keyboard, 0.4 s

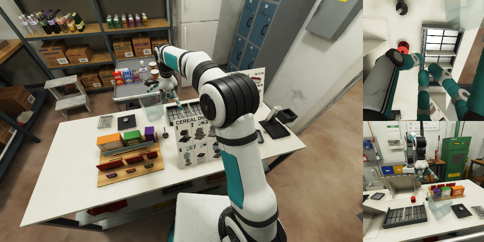R -74 511 617, -2 100 8, 57 -6 82, 15, tips 0 -15 146, 113 -36 129, 9 12 147, -9 13 146, -113 -37 129. Base. Camera 793, 0 76 65, 100 0 0

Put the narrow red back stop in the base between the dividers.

> a44 r31 s75 k1 q15
